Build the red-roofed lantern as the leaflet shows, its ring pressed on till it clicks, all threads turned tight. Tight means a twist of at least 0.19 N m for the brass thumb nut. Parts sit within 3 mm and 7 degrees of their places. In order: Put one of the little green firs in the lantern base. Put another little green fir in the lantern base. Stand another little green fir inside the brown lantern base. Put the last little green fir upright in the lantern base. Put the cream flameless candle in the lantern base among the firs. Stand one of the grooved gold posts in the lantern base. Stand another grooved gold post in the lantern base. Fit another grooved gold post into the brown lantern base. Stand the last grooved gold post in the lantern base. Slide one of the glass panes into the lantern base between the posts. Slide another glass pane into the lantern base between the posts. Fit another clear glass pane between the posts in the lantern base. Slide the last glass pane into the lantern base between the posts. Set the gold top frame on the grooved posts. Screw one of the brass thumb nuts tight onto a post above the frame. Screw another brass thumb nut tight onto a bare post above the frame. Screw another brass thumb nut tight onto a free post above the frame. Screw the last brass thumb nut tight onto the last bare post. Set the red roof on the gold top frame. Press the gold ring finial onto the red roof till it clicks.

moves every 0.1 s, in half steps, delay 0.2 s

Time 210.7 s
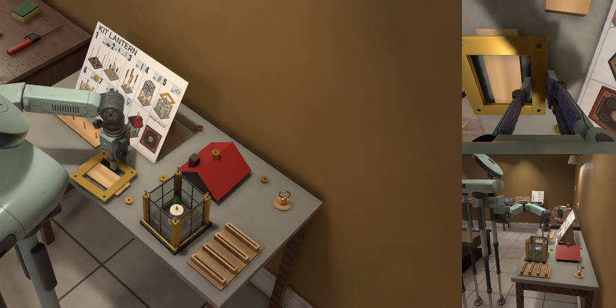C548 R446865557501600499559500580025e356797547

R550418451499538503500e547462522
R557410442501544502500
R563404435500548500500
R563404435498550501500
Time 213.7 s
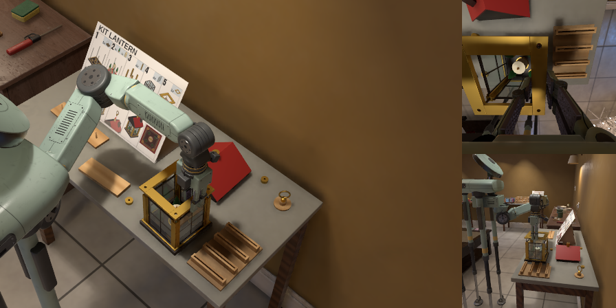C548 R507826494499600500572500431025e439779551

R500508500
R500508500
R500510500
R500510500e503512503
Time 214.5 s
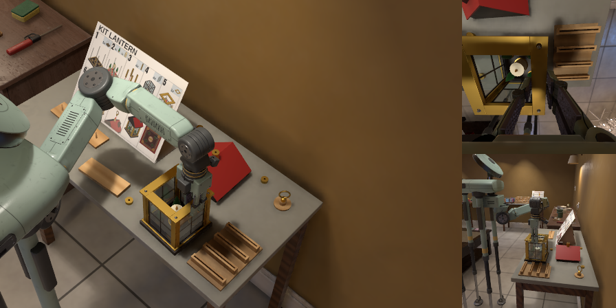C548 R507831494499600500572500431025e440783552

R500498500
hold
hold
hold
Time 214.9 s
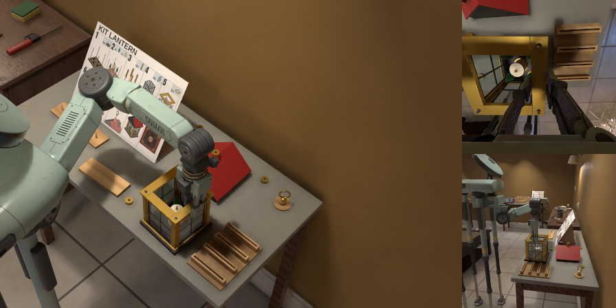C548 R507832494499600500572500431025e440783552

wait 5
R499500498
hold
hold
R501498502
hold
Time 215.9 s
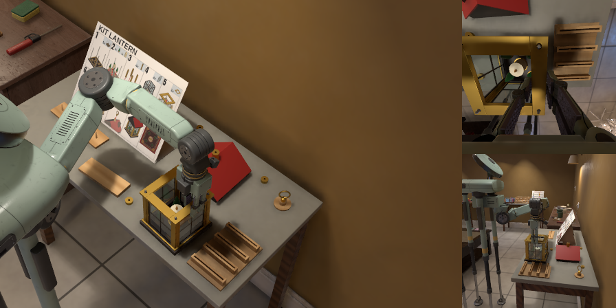C548 R507832493499600500572500431025e440783552

hold
R498498501
hold
hold
R499500498
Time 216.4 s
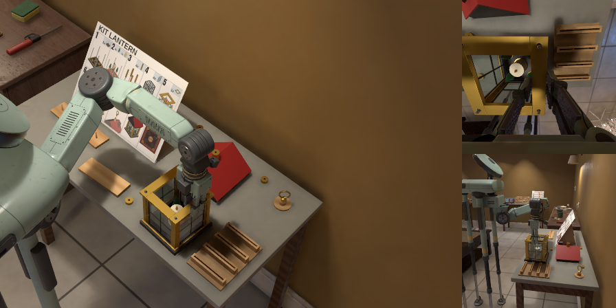C548 R507832494499600500572500431025e440783552

R500502500
R500504500
R500506500
R500506500
hold
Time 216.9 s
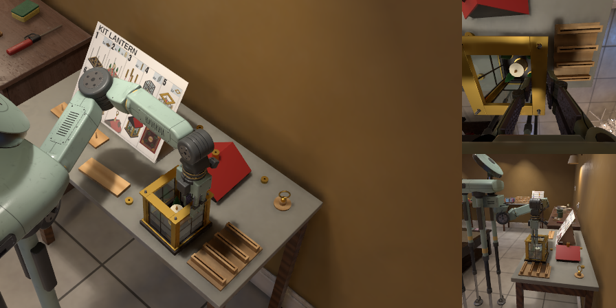C548 R507832494500600500572500431025e440783552

hold
R500500500500500500511
hold
hold
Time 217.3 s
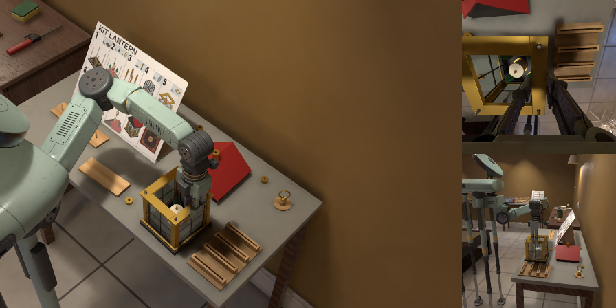C548 R507833494499600500572500431025e440783552

hold
hold
hold
R500482500
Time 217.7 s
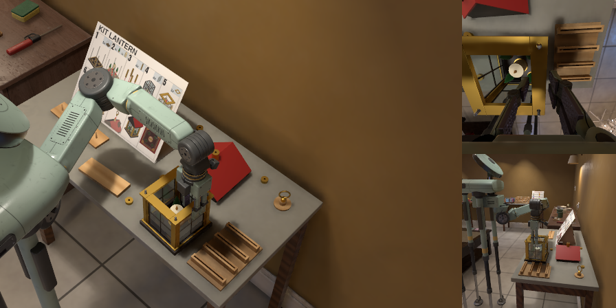C548 R507833494499600500572500431036e440783553

R499460503500500500510
R495436508
R491430521
R482438543
R470460565500498500500
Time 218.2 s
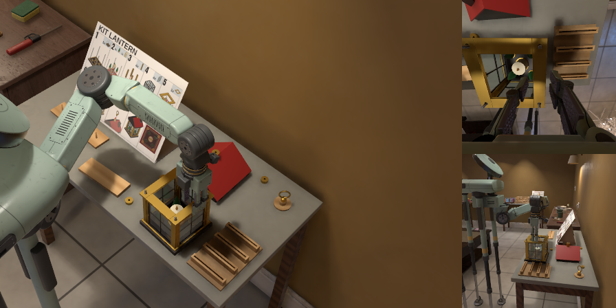C548 R507826494499600500572500431043e439780552

R458478591e427514526
R448490610500496500500e412520528
R444496622e389500519
R444504622503496501500
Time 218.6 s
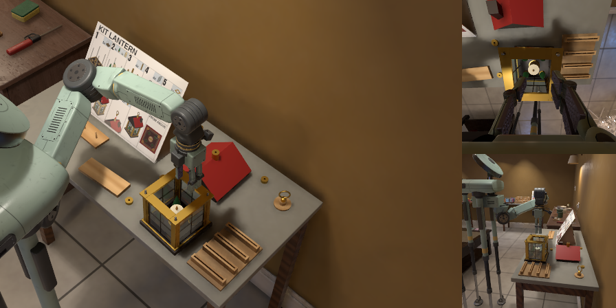C548 R501816507500600500573500431046e428778555

R448520615
R453544602500498500500e416514505
R464574578500498500500e430514501
R474598555e451534506
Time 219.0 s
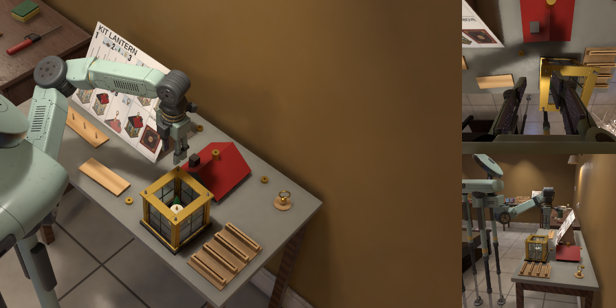C548 R490817531500600500574500433046e408781558

R485620534e471558513
R492626523e482564514
R491618516
R494600511
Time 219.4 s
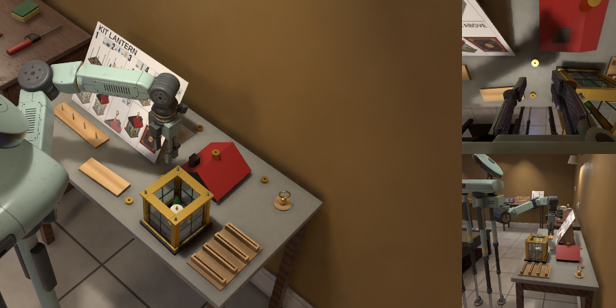C548 R485836544500600500575500434046e396788560

R497572508
R499546503
R500520500
R500506500
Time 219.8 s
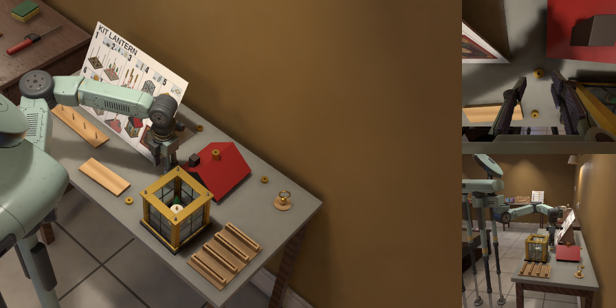C548 R483857547500600500575500434046e394798561

hold
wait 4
R500512500500498500488
R500524500
R500534500
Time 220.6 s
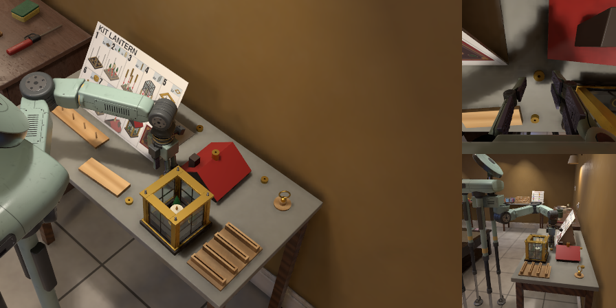C548 R483860547500600500575500434046e394799562

R502534499
R500530500
R500520500
R500510500
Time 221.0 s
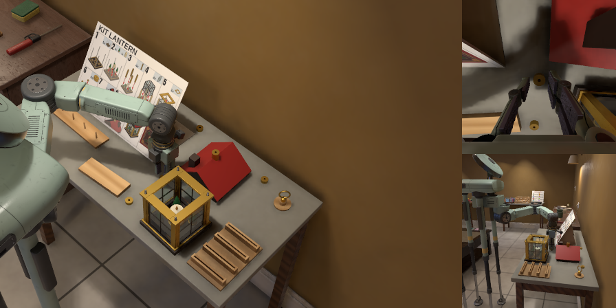C548 R483866547500600500576500435034e394802562

hold
hold
R500500500500500500485
hold
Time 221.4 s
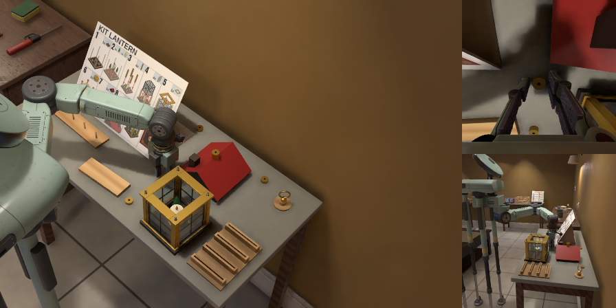C548 R483869547500600500576500435034e394803562

hold
hold
hold
hold
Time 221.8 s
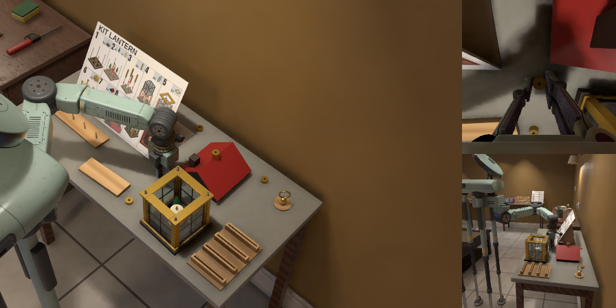C548 R483869547500600500576500435023e394803562

R500498500500500500496
hold
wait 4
R500480500
R499454498
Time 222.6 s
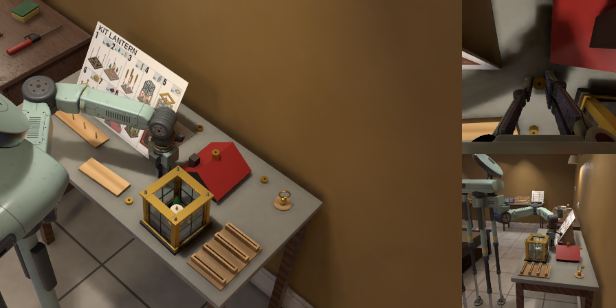C548 R483868547500600500576500435023e394803562

R502416493500496500500
R503388486498494501500
R504370481498492501500e512440491
R505368479500492500500e513438489
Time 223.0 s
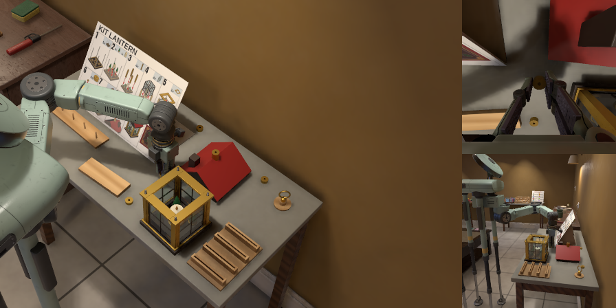C548 R483860546500600500576500435023e394799561

R507370469501488502500e520432486
R511380455501482502500
R514406430498472501500
R520436407498462501500
